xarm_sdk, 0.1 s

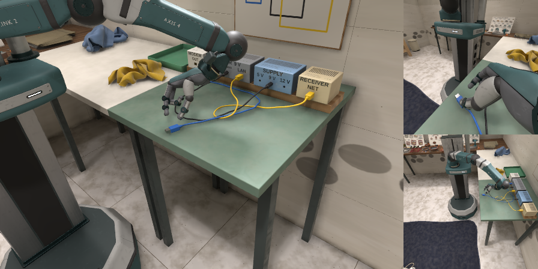R 411 348 47, 10 -61 -79, -99 -17 0, 18, tips 15 24 125, 15 70 125, 6 43 74. Base. Camera 922 -78 417, -57 60 -56, 75 66 -7
arm.set_servo_cartesian([411.1, 347.6, 46.7, -179.8, -37.9, -80.5])
arm.set_gripper_position(158)
arm.move_thumb(15.2, 23.7, 124.7)
arm.move_index(15.0, 70.0, 125.4)
arm.move_middle(6.1, 43.0, 74.0)
base.move(0.0, 0.0, 0.0)

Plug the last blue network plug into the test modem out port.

arm.set_servo_cartesian([421.4, 338.8, 27.1, -179.9, -38.0, -81.9])
arm.set_gripper_position(155)
arm.move_thumb(15.3, 23.6, 124.7)
arm.move_index(14.7, 69.8, 125.4)
arm.move_middle(6.0, 43.1, 74.2)
base.move(0.2, 0.0, 0.0)
